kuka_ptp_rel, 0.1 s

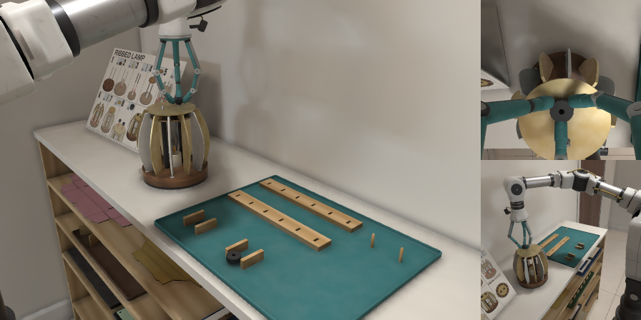R joints 109 0 -98 63 -72 91 -1, 543 162 207, 0 1 -100, -46 -89 -1, 20, tips 0 -15 199, 14 8 199, -16 9 199. Torso joints 341. Base. Camera 59 -778 478, 54 75 -39, 81 -58 -1

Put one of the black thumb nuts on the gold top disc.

PTP_REL {A1 0.65, A2 0.21, A3 -1.17, A4 0.31, A5 1.26, A6 -0.82, A7 11.53}
GRIP(5.2)
